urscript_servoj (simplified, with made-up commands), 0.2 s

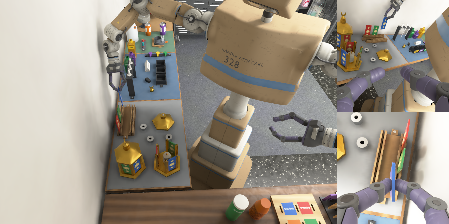R joints 34 97 -72 81 -33 33 134, 285 -597 214, 35 31 -88, 68 -73 1, 0, tips 0 -7 145, 0 7 146. L joints 29 63 -11 123 -68 42 170, 288 184 444, -10 -93 -36, -92 -5 39, 20, tips 0 18 146, 0 -18 146. Torso joints 674. Base. Camera 886 114 1074, -54 -35 -77, -53 85 0
right: servoj([0.5898, 1.6962, -1.2544, 1.4191, -0.5749, 0.5714, 2.3310])
right: rq_move(255)
right: set_thumb([0.000, -0.007, 0.145])
right: set_index([0.000, 0.007, 0.146])
left: servoj([0.5059, 1.1040, -0.1944, 2.1479, -1.1850, 0.7287, 2.9662])
left: rq_move(215)
left: set_thumb([0.000, 0.018, 0.146])
left: set_index([0.000, -0.018, 0.146])
set_torso([0.674])
set_base([0.000, 0.000, 0.0000])

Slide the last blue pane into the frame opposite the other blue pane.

right: servoj([0.6445, 1.7183, -1.0832, 1.4921, -0.8513, 0.5738, 2.1765])
right: set_thumb([0.000, 0.013, 0.134])
right: set_index([0.000, -0.021, 0.128])
left: rq_move(216)
left: set_thumb([0.000, 0.019, 0.146])
left: set_index([0.000, -0.019, 0.147])
set_base([0.000, 0.000, -0.0002])
